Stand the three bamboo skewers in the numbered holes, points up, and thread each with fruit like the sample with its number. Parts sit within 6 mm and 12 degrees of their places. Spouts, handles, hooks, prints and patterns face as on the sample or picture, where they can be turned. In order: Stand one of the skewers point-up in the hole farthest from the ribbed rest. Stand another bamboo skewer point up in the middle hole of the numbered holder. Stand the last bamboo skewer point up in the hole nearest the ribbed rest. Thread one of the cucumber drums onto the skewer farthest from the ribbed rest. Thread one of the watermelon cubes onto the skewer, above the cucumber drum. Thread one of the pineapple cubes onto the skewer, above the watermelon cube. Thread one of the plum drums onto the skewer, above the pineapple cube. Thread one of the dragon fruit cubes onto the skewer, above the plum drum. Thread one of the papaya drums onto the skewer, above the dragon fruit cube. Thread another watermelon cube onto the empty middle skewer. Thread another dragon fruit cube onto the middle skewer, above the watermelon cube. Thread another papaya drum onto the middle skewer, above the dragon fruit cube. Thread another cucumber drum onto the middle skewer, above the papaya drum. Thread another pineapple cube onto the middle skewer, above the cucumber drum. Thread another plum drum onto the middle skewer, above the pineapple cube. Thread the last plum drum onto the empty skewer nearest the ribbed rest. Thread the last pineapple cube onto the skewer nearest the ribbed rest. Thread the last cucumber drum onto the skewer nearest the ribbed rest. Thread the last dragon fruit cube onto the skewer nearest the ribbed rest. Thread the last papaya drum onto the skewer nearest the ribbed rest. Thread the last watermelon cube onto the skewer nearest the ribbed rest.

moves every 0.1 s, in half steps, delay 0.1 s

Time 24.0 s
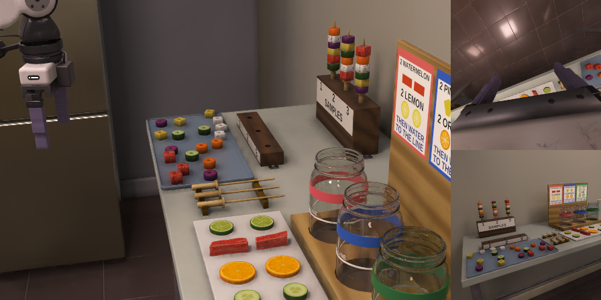C523 R424601512500600501505499600110e341565484

hold
B505501500
B517504500
B533507500
B546510500
B552512501
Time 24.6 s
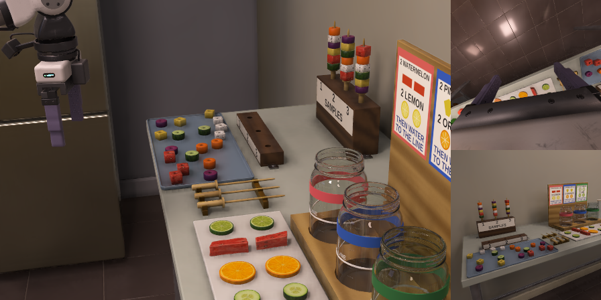C523 R433601514500600501505499600110e347565485

B550512501
B542510500
B529506500
B513502500
hold
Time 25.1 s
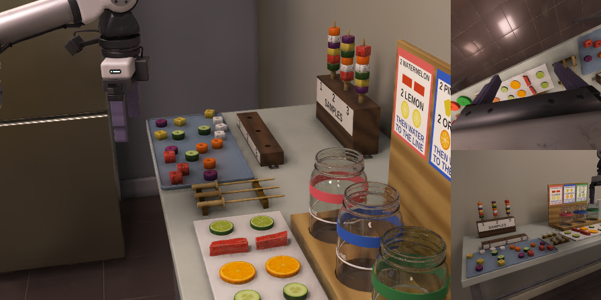C523 R457602518500600501504499600110e372565489

hold
hold
hold
hold
hold
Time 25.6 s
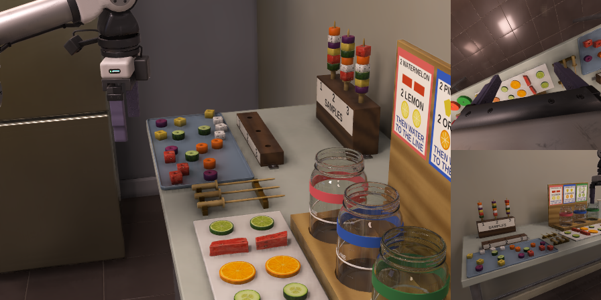C523 R455601518500600501505499600110e371565489

R507502508500512500460
R513506516498524499460
R516508521497534497460e515492504
R517508524497538497460e524508499
R518508525500540497460e526508500
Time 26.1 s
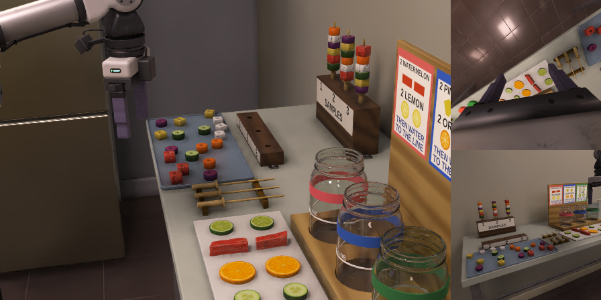C523 R458603522501600499527501596074e375564490

R520510524500538497460
R520508524497538497460
R518508525497540497472e525496504
R518508525500540497500e531510500
R520510524500538497500e529504503
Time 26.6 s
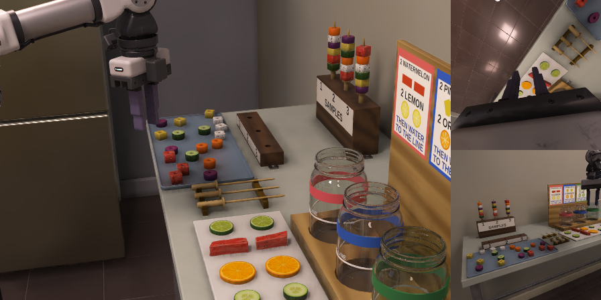C523 R463605528502600497556501583026e380563491

R520508524497538497500
R518508525497540497500
R518508525498540496500e531504507
R520508524500540497500e534516502
R520508524500540497500
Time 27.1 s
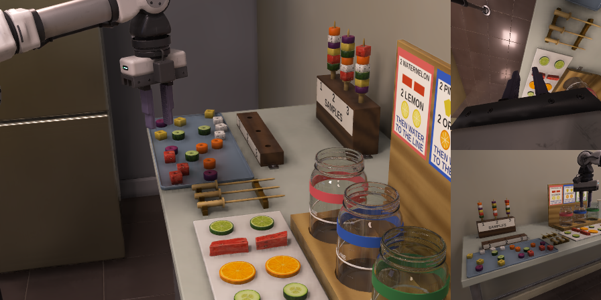C523 R468607535503600494584501554026e389563493

R518508525498538499500
R518508525497538497500e534506509
R520508524497540497500e541516507
R520510524496540499500e536500513
R518508525494538501500
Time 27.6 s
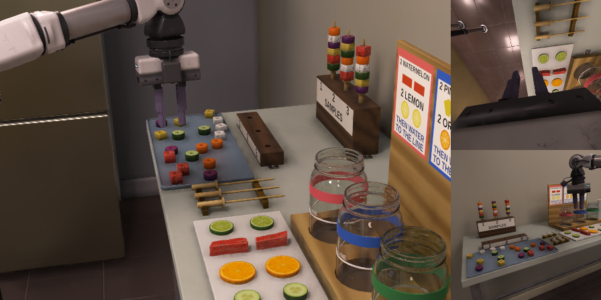C523 R473610541501600491598501521026e398563496

R518508525493538502500
R518508522493538502500e544496522
R518508522492538504500e549512519
R517508524492538504500e546508522
R518508525492538504500e540492530
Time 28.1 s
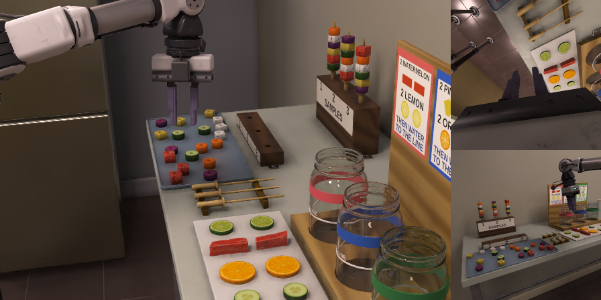C523 R477611547494599485599504489026e407562501

R517508524492538504500e538486533
R518510522492538504500
R518510522492538504500
R518510522492538504500
R515510523492538504500
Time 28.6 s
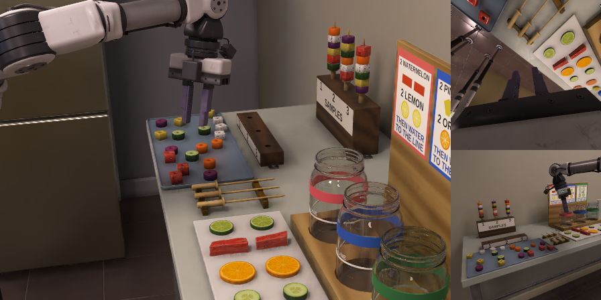C523 R482614553484597481589506455026e417560509

R515512520490538502500
R515514520492538504500
R515514520492538504500
R515514520492538504500
R514516521492538504500
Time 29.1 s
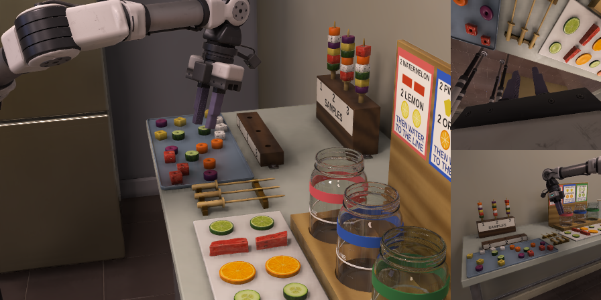C523 R486618559473594481565503424026e427560519

R513518518492536504500
R515520520492534507500
R518524522492530509500
R522540530493528512500e544526544
R525556536493528518500e554538554
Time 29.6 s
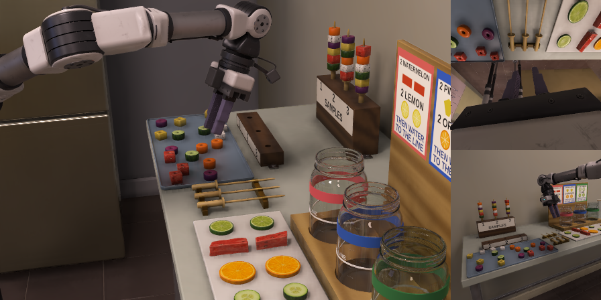C523 R491624565461591484539501408026e436565527

R527566537494530521500
R525568533494528521500
R515556523495522516500
R510538513495514509500
R503518505497506503500
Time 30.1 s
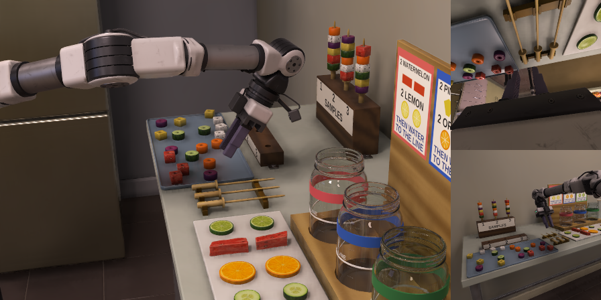C523 R496639573444582490518500402026e448578539

hold
R500500500
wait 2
R500506500
R497516500
R496534499
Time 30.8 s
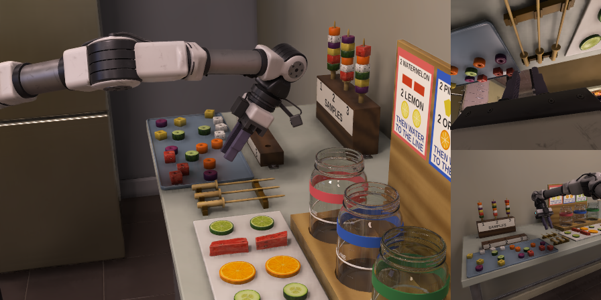C523 R496640573444582490518500402026e448579540

R493546499
R493554499
R494554498
R496548499
R499540502500500500474
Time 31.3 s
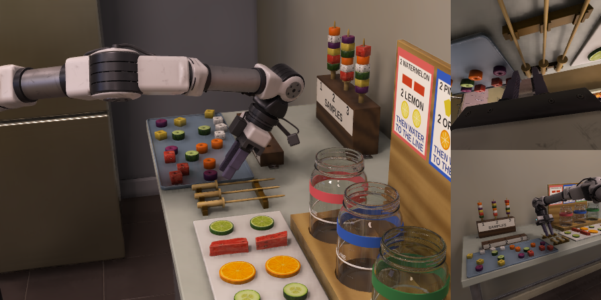C523 R494653573444582490518500402026e449585538

R502524501
R500510500
hold
hold
hold
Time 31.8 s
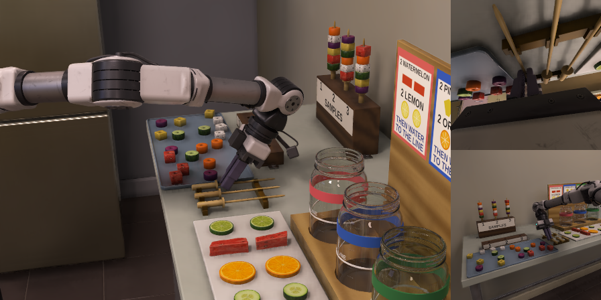C523 R494658573444582489518500402004e449587538

hold
hold
hold
hold
R500488500
R500476500
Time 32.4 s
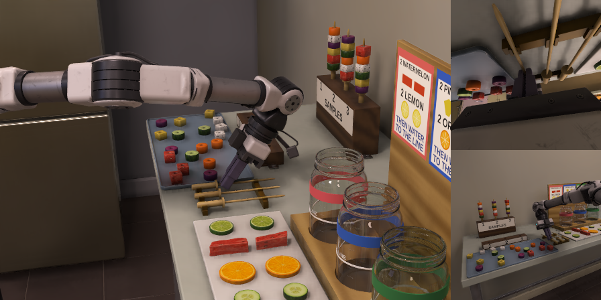C523 R494658573444582489518500402003e449587538

R502468504501500496500
R502464510503500490500
R505450522504500480500
R506436531505500471500
R510430542506500464500
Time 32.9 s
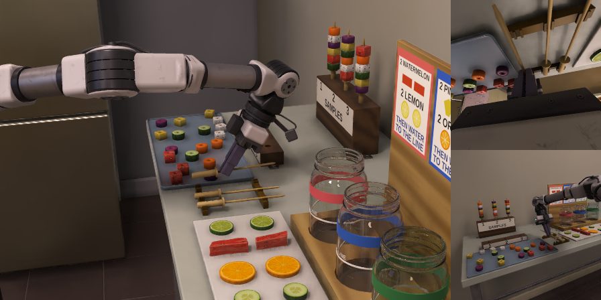C523 R495649575450586491518500402003e447580536

R511436550507500462500
R513448560507500462500e475464483
R514460568507500462500e485490483
R517472575509500461500e496504489
R519480582509500461500e503512497
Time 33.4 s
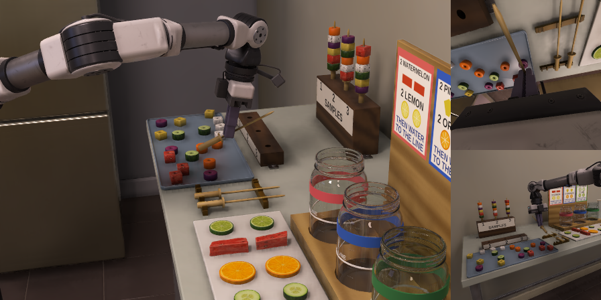C523 R498633589482598496518500402003e440569531

R519488588507500462500e509514508
R518492592506500461500e513506518
R520494593507500459500e511492527
R520496593509500461500e514502527
R518496592509500461500e520514532
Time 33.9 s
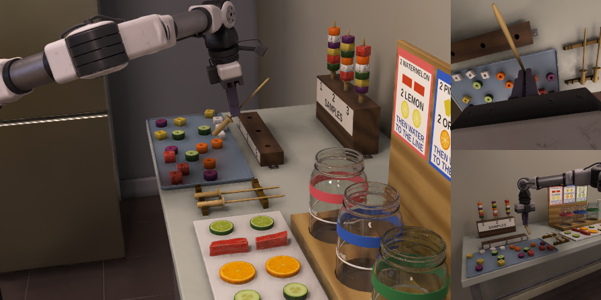C523 R503630615521598504518500402003e443570536

R520494593507500462500e523512539
R520494593506500461500
R518494592507500459500
R518494592507500459500
R518494592507500462500
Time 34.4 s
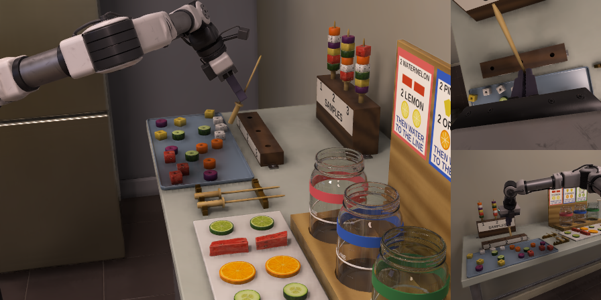C523 R508629639554584510518500402003e449570549

R520494593507500462500
R520494590507500462500
R517502578508500465500
R512514561505500471500
R507522539503500484500
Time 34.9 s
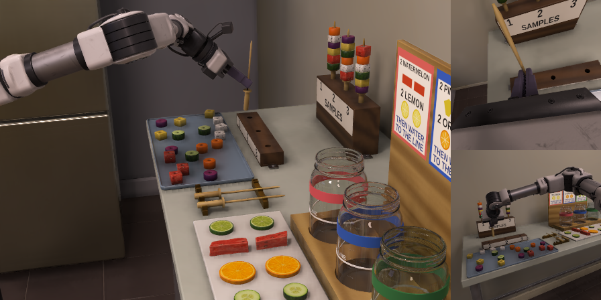C523 R512628660576563514517500402003e452573564

R504526521
R502516507
hold
hold
hold
hold
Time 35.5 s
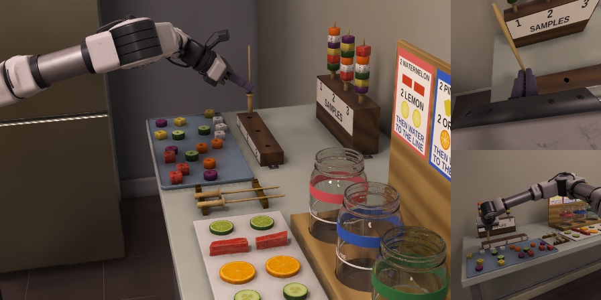C523 R513632666580558514517500402003e454577570

R500502500
R500506500
R500510500
R497512500
R497512500
R499512502
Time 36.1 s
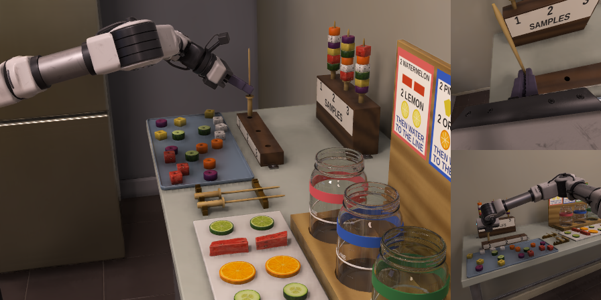C523 R513634666580558514517500402003e454578570

R500510500
R500510500
R500512500
R500512500
R500512500
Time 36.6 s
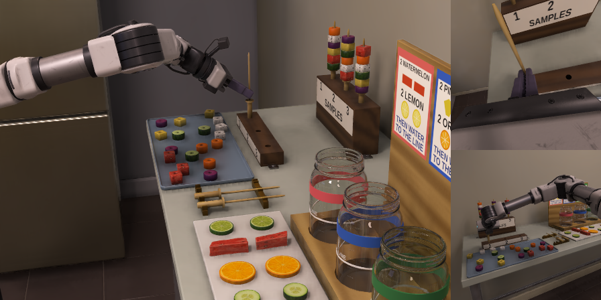C523 R513637666580558514517500402003e454579570

R500512500
R500512500
R500512500
R500512500
R500510500
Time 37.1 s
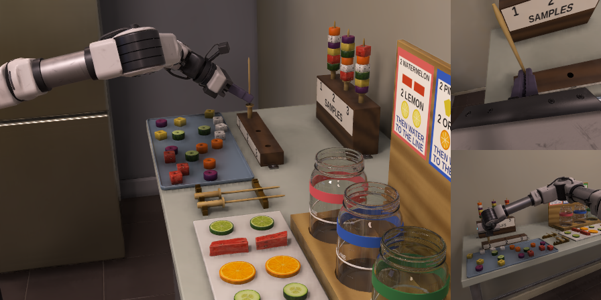C523 R513640666580558514518500402003e455581571

R500510500
R500510500
R500508500e499496504
R500504500e499496504
hold
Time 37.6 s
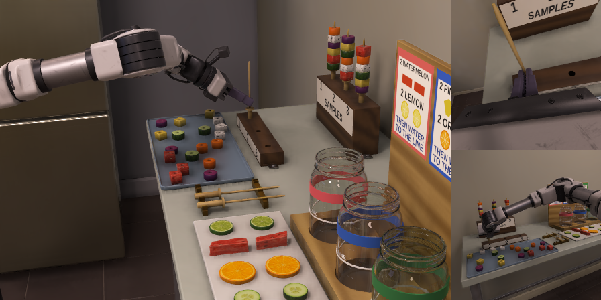C523 R513643666580558514517500402003e455582571

hold
R500502500500500500521
hold
hold
hold
hold
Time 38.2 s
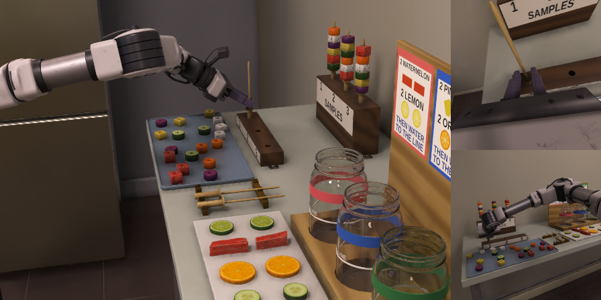C523 R512643666581558514517500402024e455582571

R500500500
hold
hold
hold
hold
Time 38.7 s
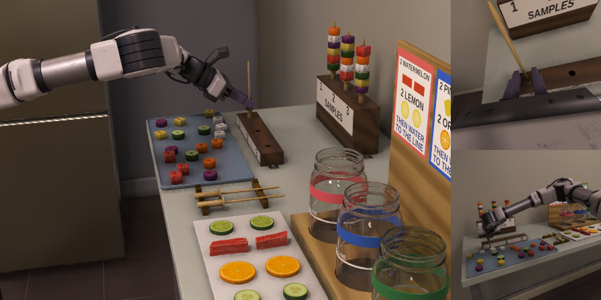C523 R512643666581558514517500402024e455582571

hold
hold
hold
hold
hold
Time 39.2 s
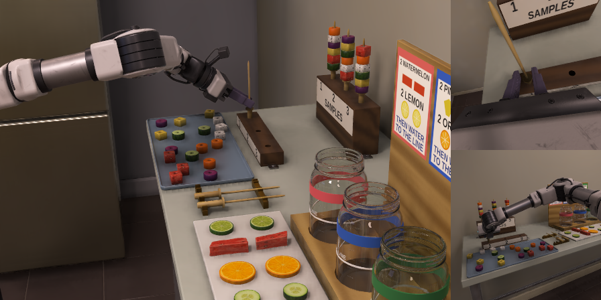C523 R512643666581558514517500402024e455582571

hold
R488500498
R474498494499500502500
R456498485497500510500
R447498470496500520500
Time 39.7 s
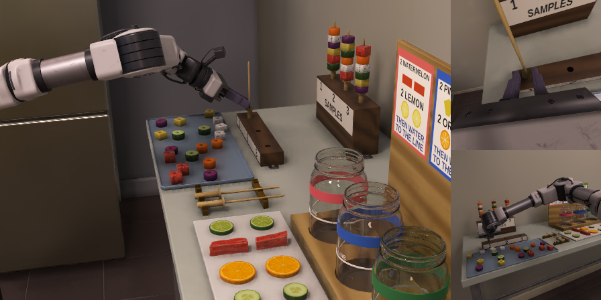C523 R509643665580559514517500402024e455582571

R456502449496500530500
R472504426494500536500
R486506412493500538500e483480422
R493504407493500538500
R496504407493500541500
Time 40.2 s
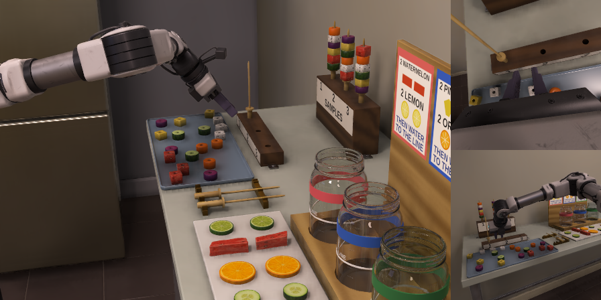C523 R500643646557581510518500402024e451576552

R496506407493500541500
R496506407494500539500
R495504408493500538500
R496504407493500538500
R496504407491500539500
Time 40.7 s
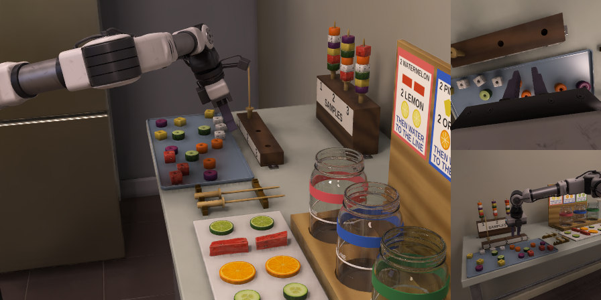C523 R499644624528596505518500402024e447577539

R494504405491500539500
R493504407493500538500
R495504408493500538500
R496504407493500538500
R496504407493500538500
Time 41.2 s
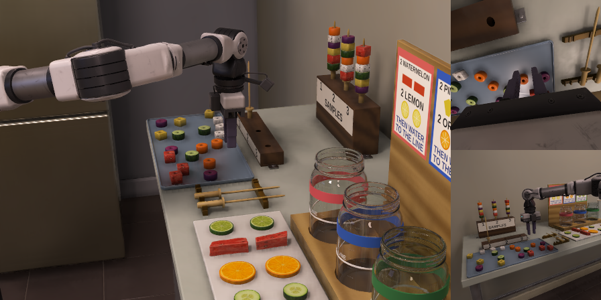C523 R498645597490600498518500402024e443581529

R495504408493500538500
R495504408491500539500
R495504408491500539500e506500512
R493508410493500538500e506490518
R495510414494500533500e510486523
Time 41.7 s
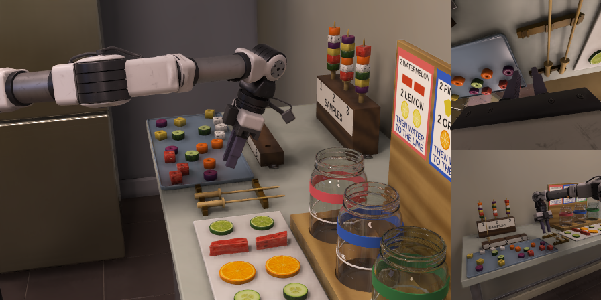C523 R497647572457590492518500402024e444582530

R496512435494500526500e513492526
R497510462495500519500e514502524
R498506483497500510500
hold
hold
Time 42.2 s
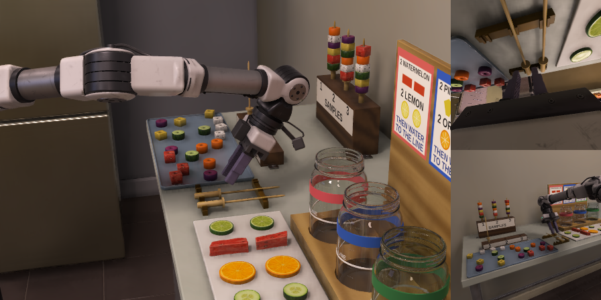C523 R496649562444582490518500402024e447582534

hold
R500514500
R500528500
R500542500499500502500
R500544500499500502476
R500532500500500500500
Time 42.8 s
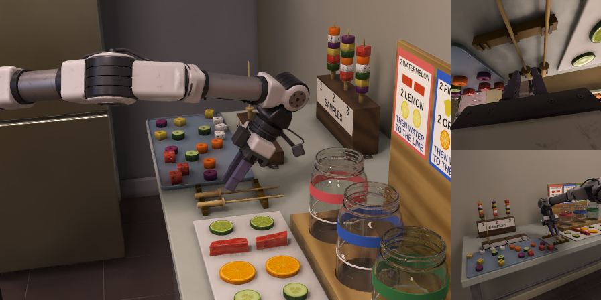C523 R496654562444582489518500402024e447585535

R500514500
hold
hold
hold
hold
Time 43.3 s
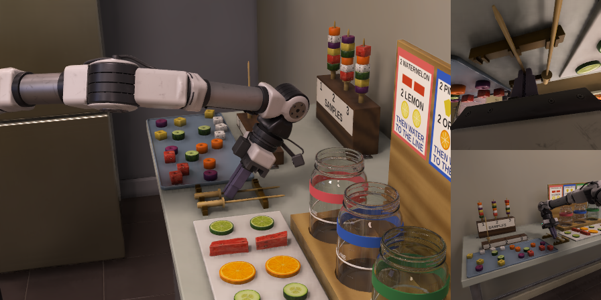C523 R496658562444582489518500402003e448587535

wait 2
R500488500
R500476500
R500468503501500496500
R501464508502500488500
R505450517503500477500
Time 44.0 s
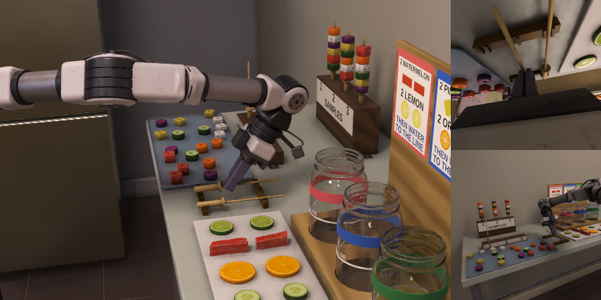C523 R496652563447584490518500402003e446583533

R508438525507500469500
R511436534508500465500
R511442540507500462500
R514452547507500462500e467462474
R514460553507500462500e475492470
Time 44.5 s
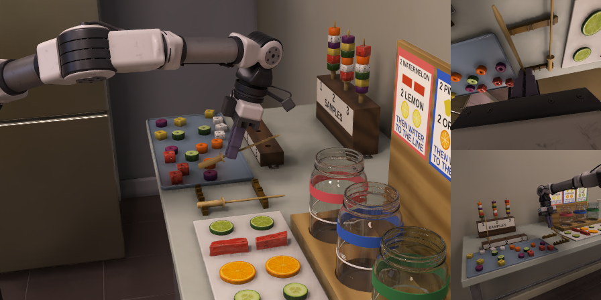C523 R499638571473596494518499402003e439570527

R518470561507500462500e486512473
R520476565507500462500e490504484
R522484572509500461500e498510490
R521490576507500459500e503512497
R521496579507500462500e506506505
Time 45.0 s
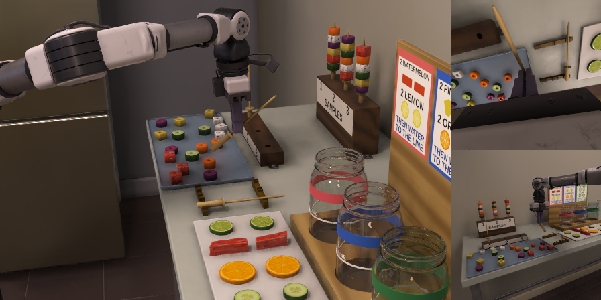C523 R503631588508600501518500402003e435570522

R523496580507500462500
R523494580507500462500
R521494582506498461500e516508518
R523496580507500459500e524524522
R523496580509500461500e524520527
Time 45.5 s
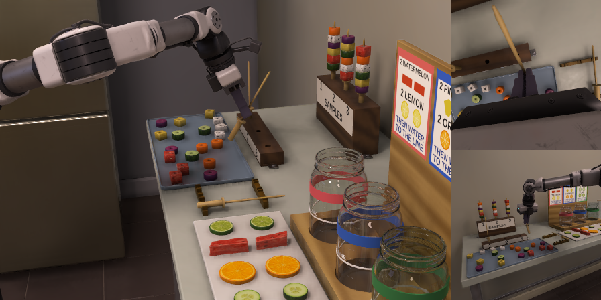C523 R510630611545589508518499402003e440572527

R521494579507500462500
R521494579507500462500
R521494579506500461500
R520496578507498462500
R517504571508498465500
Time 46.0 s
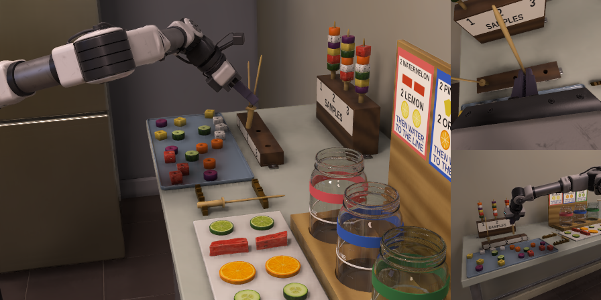C523 R515628632572568513518500402003e446574539

R516514557505500471500
R511522537503500484500
R506524518
R502516504
R500506500
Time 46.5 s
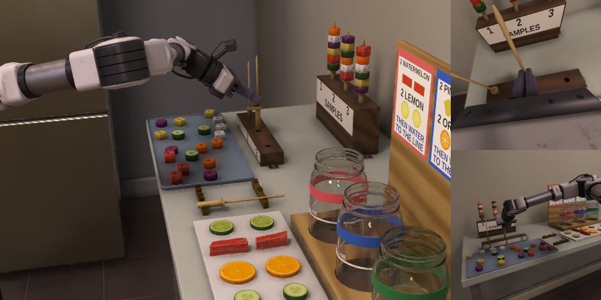C523 R517633641580558515518500402003e450580545

hold
hold
R500502500
R500506500
R500510500
R500512500
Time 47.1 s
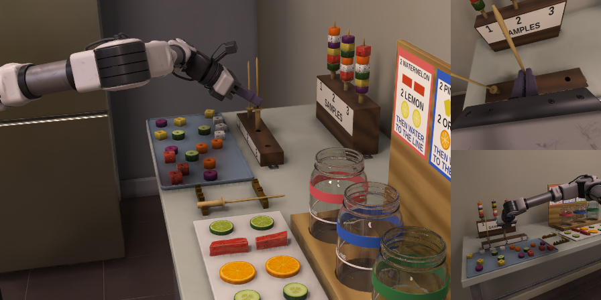C523 R517634641580558515518500402003e451581546

R500512500
R500510500
R500510500
R500512500
R500512500
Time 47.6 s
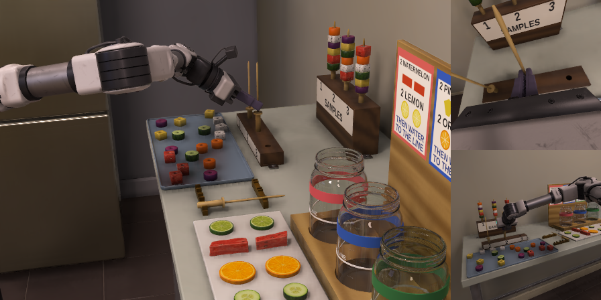C523 R517637641580558515518500402003e451583546

R500512500
R500510500
R500510500e500498503
R500512500
R500512500
